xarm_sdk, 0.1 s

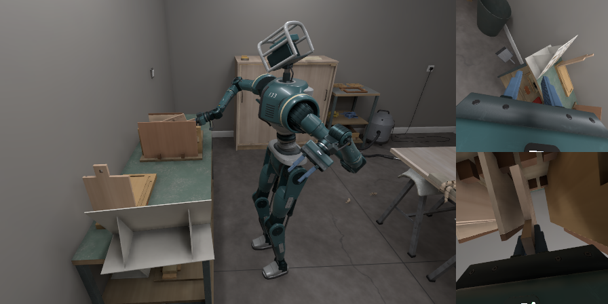R 522 -370 191, 93 -15 -34, 16 99 -1, 11. L 211 532 341, 79 13 -60, 50 -70 51, 40. Base. Camera 613 1190 840, -20 -85 -49, -97 23 0
right.set_servo_cartesian([521.9, -370.0, 191.2, -178.7, 70.1, 172.0])
right.set_gripper_position(85)
left.set_servo_cartesian([211.4, 532.0, 340.7, 139.5, -38.0, 63.7])
left.set_gripper_position(308)
base.move(0.0, 0.0, 0.0)

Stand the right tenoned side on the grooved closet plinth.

right.set_servo_cartesian([525.6, -370.7, 217.3, -179.7, 63.8, 171.1])
right.set_gripper_position(0)
left.set_servo_cartesian([211.2, 532.2, 340.7, 139.5, -38.1, 63.7])
base.move(0.0, 0.1, 0.0)
